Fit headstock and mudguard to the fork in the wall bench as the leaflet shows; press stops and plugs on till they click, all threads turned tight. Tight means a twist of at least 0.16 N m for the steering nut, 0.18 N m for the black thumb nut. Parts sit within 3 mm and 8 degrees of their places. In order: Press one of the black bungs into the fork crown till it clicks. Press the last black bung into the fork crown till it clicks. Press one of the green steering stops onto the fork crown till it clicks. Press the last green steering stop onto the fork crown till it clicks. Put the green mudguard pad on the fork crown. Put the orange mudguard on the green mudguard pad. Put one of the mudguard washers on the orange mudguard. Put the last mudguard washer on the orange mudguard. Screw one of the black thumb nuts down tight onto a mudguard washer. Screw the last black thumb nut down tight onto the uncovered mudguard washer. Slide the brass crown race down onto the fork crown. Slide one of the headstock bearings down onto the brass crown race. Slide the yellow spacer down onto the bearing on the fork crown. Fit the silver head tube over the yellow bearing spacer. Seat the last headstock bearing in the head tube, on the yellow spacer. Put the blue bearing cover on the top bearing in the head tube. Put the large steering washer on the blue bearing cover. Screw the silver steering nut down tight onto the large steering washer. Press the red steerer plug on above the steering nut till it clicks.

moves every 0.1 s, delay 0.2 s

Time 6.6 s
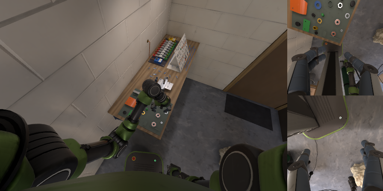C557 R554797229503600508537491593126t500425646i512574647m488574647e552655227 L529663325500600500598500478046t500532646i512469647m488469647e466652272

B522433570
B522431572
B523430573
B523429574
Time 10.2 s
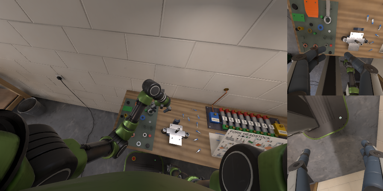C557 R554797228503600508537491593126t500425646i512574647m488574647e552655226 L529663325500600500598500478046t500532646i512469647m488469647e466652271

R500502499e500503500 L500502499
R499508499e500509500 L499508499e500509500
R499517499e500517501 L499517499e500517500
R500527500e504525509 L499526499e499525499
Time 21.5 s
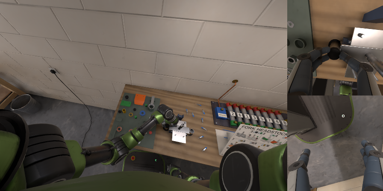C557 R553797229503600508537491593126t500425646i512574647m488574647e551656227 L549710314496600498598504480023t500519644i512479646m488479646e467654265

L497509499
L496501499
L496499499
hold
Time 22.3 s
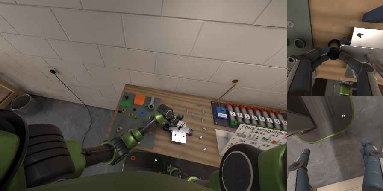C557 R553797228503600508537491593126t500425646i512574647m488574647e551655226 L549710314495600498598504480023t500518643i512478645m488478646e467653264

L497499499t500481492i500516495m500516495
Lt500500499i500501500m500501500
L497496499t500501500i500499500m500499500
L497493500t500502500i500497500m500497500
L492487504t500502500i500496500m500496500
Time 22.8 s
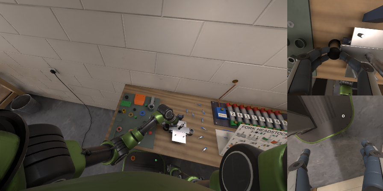C557 R553797228503600508537491593126t500425646i512574647m488574647e551655226 L549710314495600498598504480026t500521644i512478646m488478646e467654264

L485481510t500507500i500492500m500493500
L471481522t500510501i500493501
L458483533m500495500
L448487542500500499500t500505501
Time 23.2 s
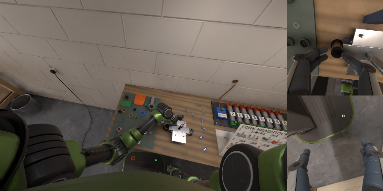C557 R553797228503600508537491593126t500425646i512574647m488574647e551655226 L547706315496600498598504480036t500525644i512473646m488473646e466654264

L443490546
L441492547501500499500i500499500
L441494547m500499501
L441496547
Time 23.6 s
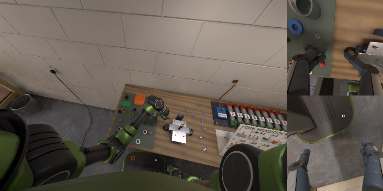C557 R553797228503600508537491593126t500425646i512574647m488574647e551655226 L532702328497600498598503480046t500532645i512470647m488469646e462654266

L441497547501500500500
L441498547
L441498547
L441500547501500500500
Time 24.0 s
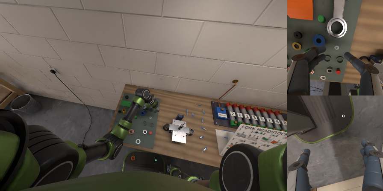C557 R553797228503600508537491593126t500425646i512574647m488574647e551655226 L514701342498600498598502480047t500532645i512469647m488468647e459654270

L441500547501500499500
L441502547
L441502547
L441503546
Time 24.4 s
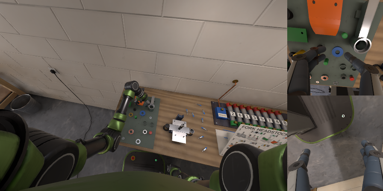C557 R553797228503600508537491593126t500425646i512574647m488574647e551655226 L496701357498600499598501480047t500532645i512469647m488468647e457652277

L441504546501500500500
L441507546
L443509545501500499500
L450512539
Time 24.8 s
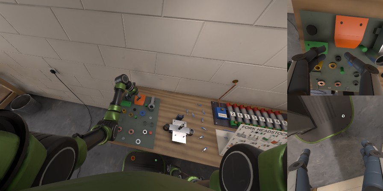C557 R554797228503600508537491593126t500425646i512574647m488574647e551655226 L478702371499600499598501480047t500532645i512469647m488468647e453648288

L461514531
L475515519
L487515509
L495511503
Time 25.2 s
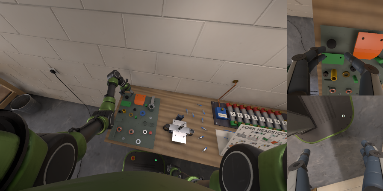C558 R554797228503600508537491593126t500425646i512574647m488574647e552655226 L464706383500600499598500480047t500532645i512469647m488468647e448641300

L499508500
hold
hold
hold
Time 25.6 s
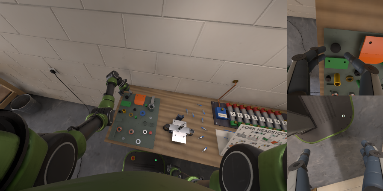C558 R554797228503600508537491593126t500425646i512574647m488574647e552655226 L461710385500600500598500480047t500532645i512469647m488468647e447639303

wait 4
L501499499
hold
hold
L501506499
L501513499
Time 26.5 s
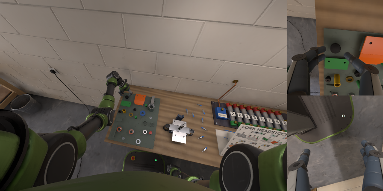C558 R554797228503600508537491593126t500425646i512574647m488574647e552655226 L462710385500600500598500480047t500532645i512469647m488468647e447639303

L501519499
L500521499
L500517499
L500512499
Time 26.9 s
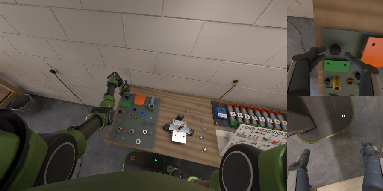C557 R554797228503600508537491593126t500425646i512574647m488574647e552655226 L462714385500600500598500480047t500532645i512469647m488468647e447639304

L500506499501500500500
hold
hold
hold
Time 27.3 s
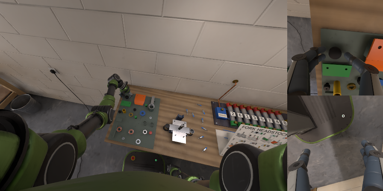C558 R554797228503600508537491593126t500425646i512574647m488574647e552655226 L462718385500600500598500480047t500532645i512469647m488468647e447637306

Lt500497501i500504500m500505500
Lt500496501i500505500m500506500
Lt500496500
Lt500495500i500505500m500506500
Lt500494500i500505500m500506500
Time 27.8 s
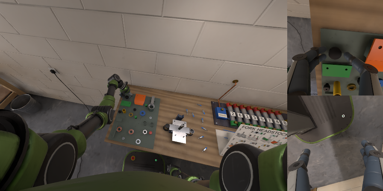C558 R554797228503600508537491593126t500425646i512574647m488574647e552655226 L462718385500600500598500480042t500530646i512471647m488471647e447638305

Li500505500m500506500
Lt500495500i500505500m500506500
Lt500494500i500505500m500506500
Lt500499500i500505500m500501500
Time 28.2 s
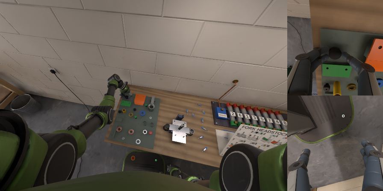C558 R554797228503600508537491593126t500425646i512574647m488574647e552655226 L462718385500600500598500480030t500524646i512477647m488478647e447638305

Lt500492497i500505498m500507497
Lt500477490i500516494m500519493
Lt500464480i500526488m500529487
L500498499t500463478i500529486m500531485
